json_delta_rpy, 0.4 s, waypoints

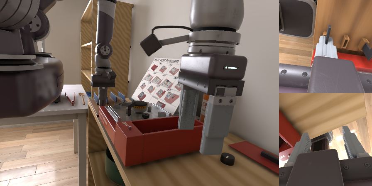R 350 -313 149, 0 0 -100, -26 -97 0, 69. L 304 196 55, -1 0 -100, 100 0 -1, 3. Base. Camera 158 -492 262, 41 88 -22, 91 -41 7

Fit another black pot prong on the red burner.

{"right": {"position": {"x": 0.3, "y": -0.1, "z": -0.2}}, "left": {"position": {"x": 0.1, "y": 0.3, "z": 17.6}, "rotation": {"roll": -0.3, "pitch": 0.1, "yaw": 0.0}, "grip": 0.00}, "base": {"forward": 0.1, "left": -0.1, "turn_left": 0.0}}
